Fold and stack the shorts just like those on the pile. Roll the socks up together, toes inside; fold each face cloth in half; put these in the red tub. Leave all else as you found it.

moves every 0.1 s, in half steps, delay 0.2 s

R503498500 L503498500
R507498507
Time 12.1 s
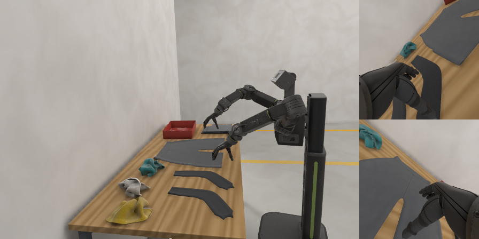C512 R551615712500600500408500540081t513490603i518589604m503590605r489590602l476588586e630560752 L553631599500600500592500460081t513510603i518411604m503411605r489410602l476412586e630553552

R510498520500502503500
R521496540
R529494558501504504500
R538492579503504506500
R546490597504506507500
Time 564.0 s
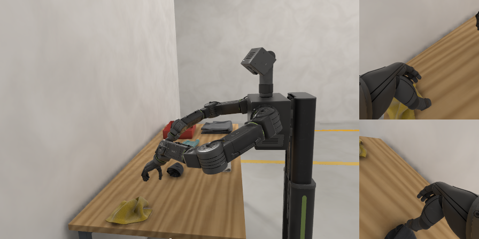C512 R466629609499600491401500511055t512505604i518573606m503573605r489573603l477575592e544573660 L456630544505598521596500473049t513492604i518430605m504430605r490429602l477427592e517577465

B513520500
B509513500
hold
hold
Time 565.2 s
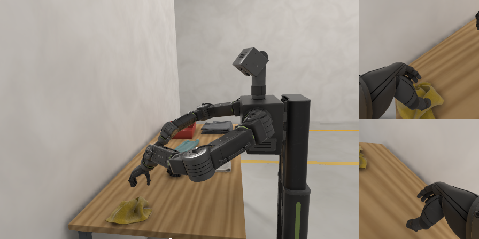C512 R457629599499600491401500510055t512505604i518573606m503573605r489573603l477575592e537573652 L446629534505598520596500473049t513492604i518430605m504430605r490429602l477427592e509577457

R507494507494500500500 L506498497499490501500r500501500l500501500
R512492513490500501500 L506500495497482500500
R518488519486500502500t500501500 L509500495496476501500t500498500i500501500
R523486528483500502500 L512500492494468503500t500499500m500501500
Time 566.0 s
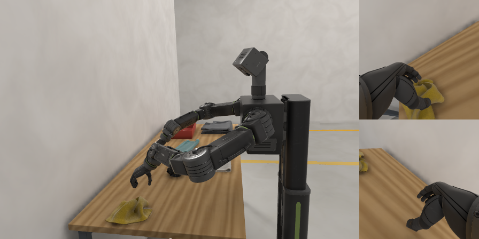C512 R460626604498598480401500511055t512506604i518573606m503573605r489573603l477575592e544573659 L448630533500598518600501493048t513491604i518430605m503430605r490430602l477429592e509579458

R528480534476500503500m500499500r500499500l500499500 L515506489491456502500t500498500i500502500m500502500r500501500l500501500e485498525
R528482534476500503500l500501499 L513506488493456501500t500496500i500502500r500501500e482488525
R527482532476500503500t500501500i500501500m501500500l500499500 L513506488493456501500t500501500m500502500r500502500l500501500e476474530
R527482532476500503500i500499500m500499500l500502499 L513506491493458501500e467448538
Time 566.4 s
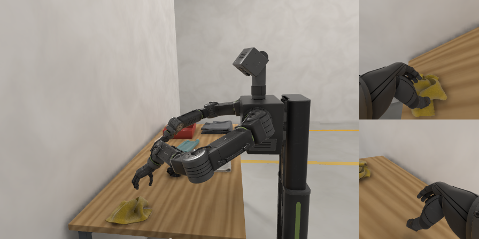C512 R464623608497595468401500510054t512506604i518572606m503572605r489573603l477573592e552573665 L450631531496599513599502517043t513487604i518433605m503432605r490431602l477430592e508579461

R528482531476500503500i500501500l500501499 L513508491491458502500t499500500m500500501l500501500e461420547
R530482532474500502500i500499500l499503499 L513508488491456502500t499500500m500501500e459402556
R530482532473500503500l499502499 L511508482491454502500r500501500l499501500e462396565
R528484531470500503500l499503499e533500516 L509508481492454500500i500501500e467408571
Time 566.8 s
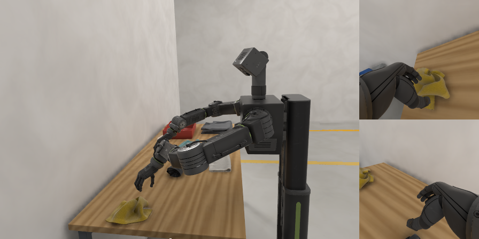C512 R468621613495589456401500510053t512507604i518572606m503572605r489572603l478571593e560572669 L452632530493599508592503539042t513488604i518433605m503433606r490433602l477431592e502569467

R528484531470500503500 L508510482493454498500i500501500r500501500l500501500e474424575
R528484531467500503500 L509512483493456498500t501495500i500503500m500501500e480438576
R528484531467500503500 L511516485494456497500t500498500i500502500m500502500r500501500e484452574
R527484529467500503500 L511520485494456497500t501495500i500502500l500501500e487468572
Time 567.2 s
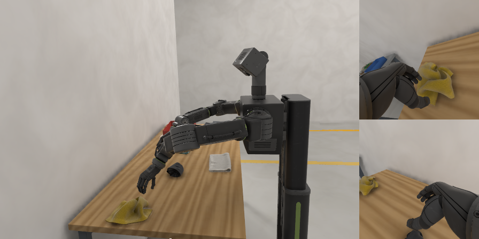C512 R472618618494581442401500510052t512507604i518572606m503571605r489572603l477571593e567572672 L453634527491600503580505560041t512488604i518434605m503434605r490434602l477432592e498556477

R527482529469500504500t500501500i500501500r500499500l499502499 L511522485494456497500t500501500r500502500e489480573
R527484529469500504500i500499500l499503499 L509524486493456498500t500501500r500501500l500501500e492490568
R527484527469500504500 L509526486493456498500t500501500m500501500r500501500l500501500e493498566
R526486525470500503500 L509526486493460498500e495506556
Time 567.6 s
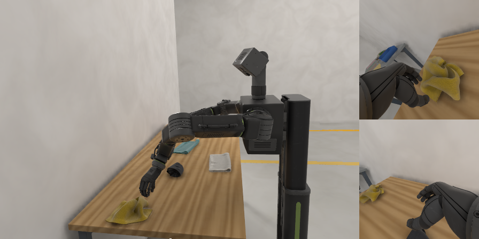C512 R476615622493570429401500510052t512507604i518572606m503571605r489572603l477570593e574573674 L454638525493600498564506577036t513484604i518436605m503435605r490435602l477433592e496552488

R522486521473500503500 L508524488494464497500e497508549
R518490516477500502500 L507520490496472498500e498508537
R514492512483500502500 L506514492497478497500e499508528
L506508495e499506520
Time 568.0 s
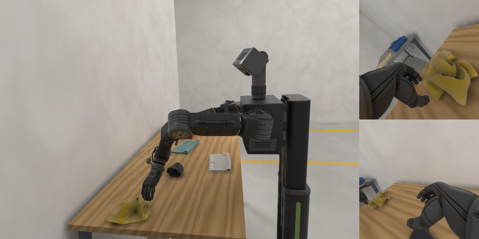C512 R480613626492558419401500510051t513507604i518571606m503571605r489571603l477570593e579575675 L455642523495600493546508588036t513485604i518436605m503436605r490435602l477434592e495552496

R506496503 L504504496
L503502497
hold
R503498497
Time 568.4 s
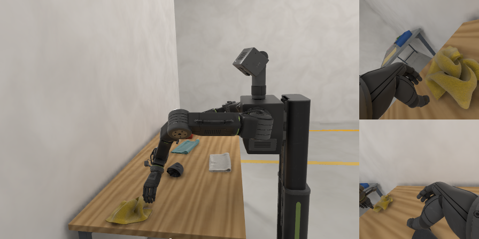C512 R481612627491553416401500510051t513507604i518571606m503571605r489571603l477570593e581576675 L456643522497600492539509592036t513485604i518436605m503436605r490435602l477434592e495553498

hold
hold
hold
R502498496 L502500496
R502498493
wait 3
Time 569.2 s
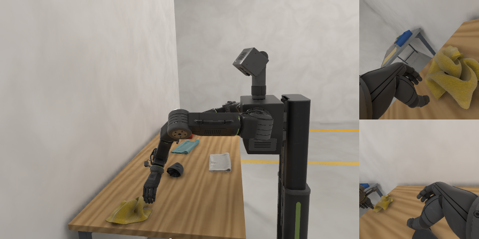C512 R481612627491553416401500510051t513507604i518571606m503571605r489571603l477570593e581576675 L456644522497600492539509592036t513485604i518436605m503436605r490435602l477434592e495553498

hold
L500502497
L499506499
L497512500
L494516500
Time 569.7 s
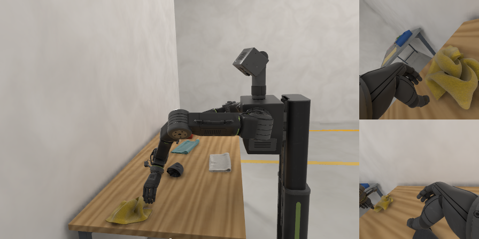C512 R481612627491553416401500510051t513507604i518571606m503571605r489571603l477570593e581576675 L456644522497600492539509592036t513485604i518436605m503436605r490435602l477434592e495553498

L494522500
L494526500
L494530500501498501500
L494532500
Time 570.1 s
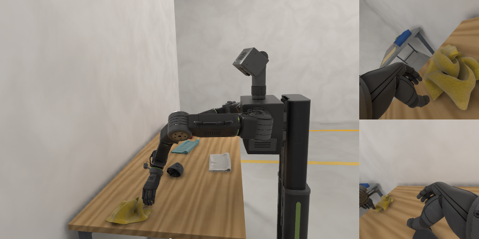C512 R481612627491553416401500510051t513507604i518571606m503571605r489571603l477570593e581576675 L455647522497600492539509592036t513485604i518436605m503436605r490435602l477434592e495556499

L494532500
L497532500
L499530499
L500526497
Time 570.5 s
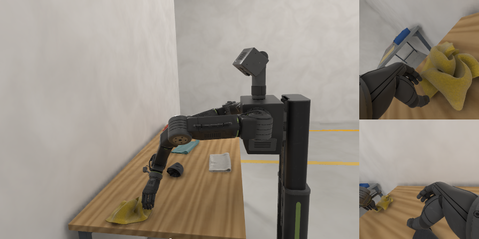C512 R481612627491553416401500510051t513507604i518571606m503571605r489571603l477570593e581576675 L454652523497600492538509592036t513485604i518436605m503436605r490435602l477434592e495560501

L500520497
L501516499
L501510499
hold
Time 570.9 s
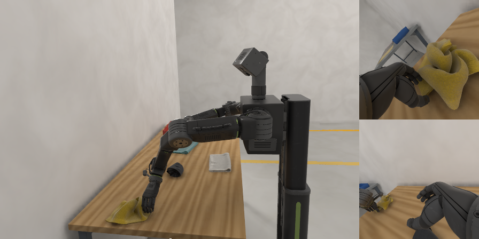C512 R481612627491553416401500510051t513507604i518571606m503571605r489571603l477570593e581576675 L453656523496600492538509592036t513485604i518436605m503436605r490435602l477434592e495564502

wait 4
L500500497
L500502497
L500504497
L503504497
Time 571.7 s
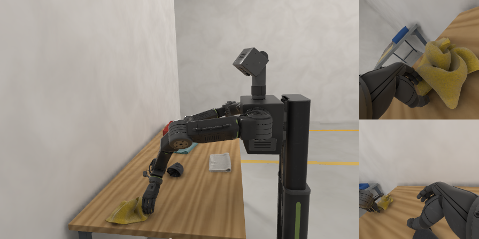C512 R481612627491553416401500510051t513507604i518571606m503571605r489571603l477570593e581576675 L453657523496600492538509592036t513485604i518436605m503436605r490435602l477434592e495564502

L503504497
Lt500498500i500501500r500505500l500504500
L502504496t500493499i500504499m500502499r500506500l500506500
L500504494t501488498i500506499m500503499
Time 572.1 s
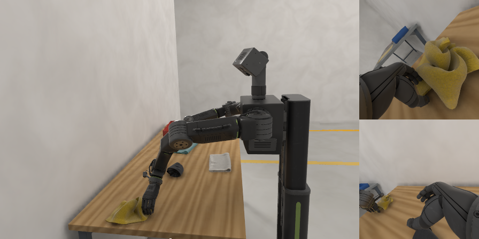C512 R481612627491553416401500510051t513507604i518571606m503571605r489571603l477570593e581576675 L453658523496600492538509592036t513485604i518436605m503436605r490435602l477434592e495565502

L499502493t501485497i500507499m500504499r500503500l500504500
L499500493t501488497i500506499m500504499r500503500l500503500
L499500493t500492498i500506499m500504500r500503500l500503500
L499500493t500495499i500505499m500504500r500503500l500503500
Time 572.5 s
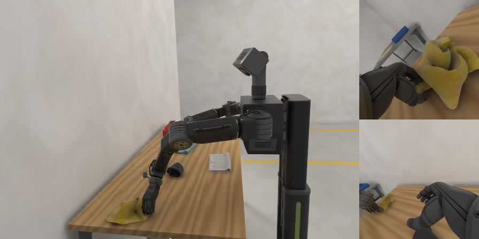C512 R481612627491553416401500510051t513507604i518571606m503571605r489571603l477570593e581576675 L453658522496600492538509592020t514473602i517442604m503439604r490441602l477440592e495565502

Li500504500r500503500l500503500
L499500493t500497500i500504500m500503500r500503500l500503500
Lt500496500m500503500r500503500l500503500
L499502493t500496499i500504499m500504500r500503500l500503500
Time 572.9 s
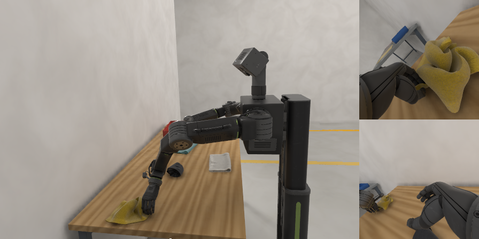C512 R481612627491553416401500510051t513507604i518571606m503571605r489571603l477570593e581576675 L453658522496600492538509592010t514468601i517447604m503443604r490445602l477443592e495565501

Lt500496499r500503500l500503500
L500502494i500504499m500503500r500503500l500503500
L500500494t500497499m500503500
L499500493t500496499r500502500
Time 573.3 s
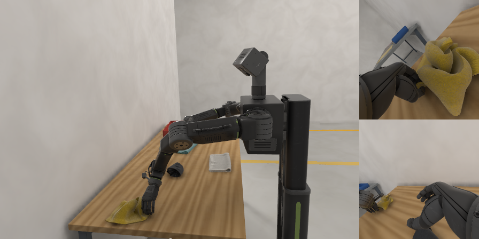C512 R481612627491553416401500510051t513507604i518571606m503571605r489571603l477570593e581576675 L452658521496600492538509592004t514465601i517449604m503447604r490449602l477447592e495565501

L499502493l499501500
L499502493i500504499m500502500l499502500
L500502492t500495499i500505499r500501500
hold
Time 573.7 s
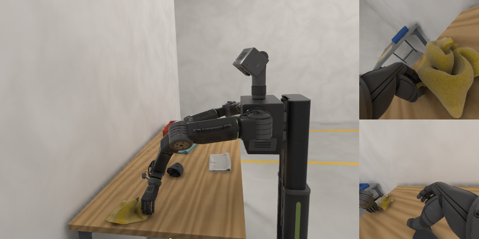C512 R481612627491553416401500510051t513507604i518571606m503571605r489571603l477570593e581576675 L452658520496600492538509592003t514465601i518449604m503449604r490451602l477449592e495565500

L500502492m500501500r500502500l500501500
Lt500494498i499506499m500502500l500501500
hold
L500502494r500501500l500501500
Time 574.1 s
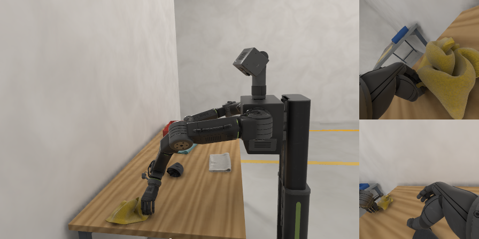C512 R481612627491553416401500510051t513507604i518571606m503571605r489571603l477570593e581576675 L452658520496600492538509592002t514465602i518450604m503451604r490452602l477451592e495565500

Lt500492497i500507498m500502500r500502500l500502500
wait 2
L500494497500502500500
L497486497500504500500i500507498l500501500
L494472497500506500500
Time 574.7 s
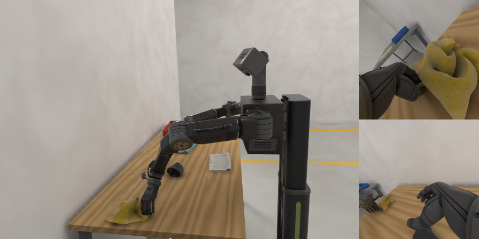C512 R481612627491553416401500510051t513507604i518571606m503571605r489571603l477570593e580576675 L452658519496600492539509592001t514465602i517451605m503452604r490455602l477453592e495565500

L493460498500508500500t500491497m500502499r500501500
L492446500499512499500
L491436502499516499500i499508497
L488430505499522499500m500503499l500501500
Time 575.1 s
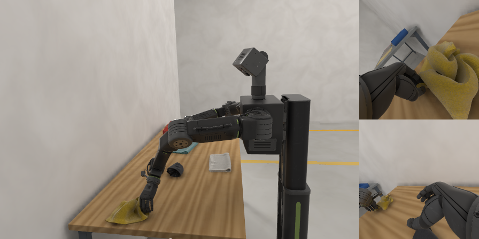C512 R481612627491553416401500510051t513507604i518571606m503571605r489571603l477570593e581576675 L451653519496600492542509590001t514465603i518450605m503452604r490456602l477454592e495561498

L487430507499524499500e503446486
L486428508497526497500e505446487
L486428508497528497500e506446489
L486428508497528497500t500491496e508448488
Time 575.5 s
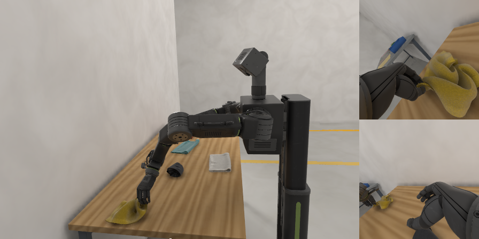C512 R481612627491553416401500510051t513507604i518571606m503571605r489571603l477570593e581576675 L448642520496600492553509584001t514465603i517450605m503453604r490456602l477455592e495553495

L488428508496528498500
L488428508496528498500
L490428509496528498500
L488428511496528498500
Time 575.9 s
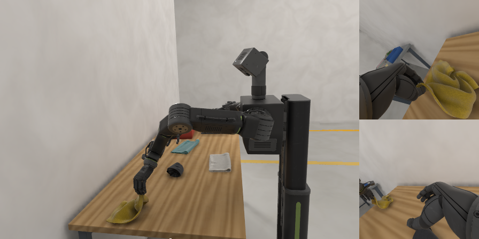C512 R481612627491553416401500510051t513507604i518571606m503571605r489571603l477570593e581576675 L446631522496599490565510575001t515465603i517450605m503453604r490456602l477455592e497544493

L490428512496528498500
L491428514494528500500e513456491
L494428514494528500500e514456492
L494428514494528500500e516456494
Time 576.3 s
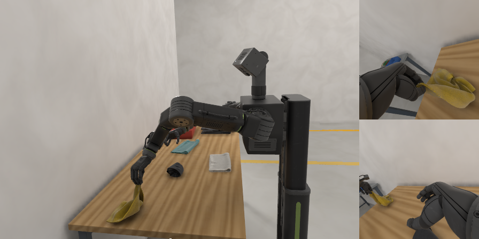C512 R481612627491553416401500510051t513507604i518571606m503571605r489571603l477570593e581576675 L444620524495599488576511564001t515465602i517450605m503453604r490456602l477455592e499537490

L495428515496526498500e516460491
L495428515496526498500e517462489
L498428515496526498500t499491497e517462489
L499428517496528501500
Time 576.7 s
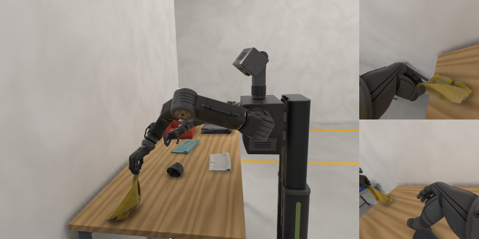C512 R481612627491553416401500510051t513507604i518571606m503571605r489571603l477570593e581576675 L443609527494599486585513551001t515465602i517450605m503453604r490456602l477455592e502530489

L502428517496528501500
L503428519493530501500
L506430519493530501500r500501500
L508430520493528501500
